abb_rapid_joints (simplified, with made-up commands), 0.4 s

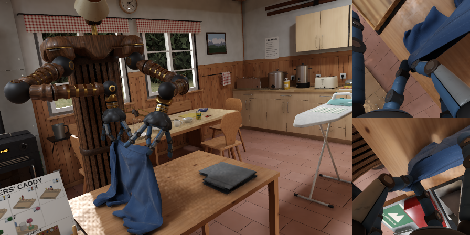R joints 44 78 -105 131 70 -87 157, 476 -107 1120, 0 -1 -100, 37 -93 1, 0, tips 0 -9 178, 116 0 177, 3 11 177, -116 0 177. L joints 18 67 -78 70 81 -72 50, 806 -77 1124, 3 -44 -90, -100 -7 0, 0, tips 0 6 179, 124 0 174, 8 -7 182, -115 0 177. Torso joints 571. Base. Camera 1796 -564 1481, -82 53 -20, 56 82 -10
T_ROB_R: MoveAbsJ [44.1,77.6,-105.3,130.7,70.2,-87.2,156.8], v10, fine, tool0;
T_ROB_R: g_MoveTo 0.0;
T_ROB_R: Set_thumb [0.0,-8.8,178.0];
T_ROB_R: Set_index [115.5,0.0,177.2];
T_ROB_R: Set_middle [3.1,10.8,177.2];
T_ROB_R: Set_ring [-115.5,0.0,176.8];
T_ROB_L: MoveAbsJ [18.3,66.9,-77.8,69.7,80.5,-71.5,50.1], v10, fine, tool0;
T_ROB_L: g_MoveTo 0.0;
T_ROB_L: Set_thumb [0.0,5.9,179.5];
T_ROB_L: Set_index [123.8,0.0,174.3];
T_ROB_L: Set_middle [8.2,-7.0,182.2];
T_ROB_L: Set_ring [-115.2,0.1,177.0];
Set_torso [570.7];
Set_base [0.0,0.0,0.0];

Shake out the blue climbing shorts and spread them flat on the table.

T_ROB_R: MoveAbsJ [38.7,74.5,-108.0,127.0,66.3,-85.8,159.7], v150, fine, tool0;
T_ROB_R: Set_thumb [0.0,21.1,154.3];
T_ROB_R: Set_middle [-0.1,-29.6,142.3];
T_ROB_R: Set_ring [-115.4,0.0,176.5];
T_ROB_L: MoveAbsJ [21.3,65.8,-80.9,69.9,79.7,-71.0,48.3], v150, fine, tool0;
T_ROB_L: Set_thumb [0.0,-28.3,153.0];
T_ROB_L: Set_index [128.9,0.0,170.2];
T_ROB_L: Set_middle [0.2,47.4,137.2];
T_ROB_L: Set_ring [-115.1,0.0,177.0];
Set_torso [569.3];
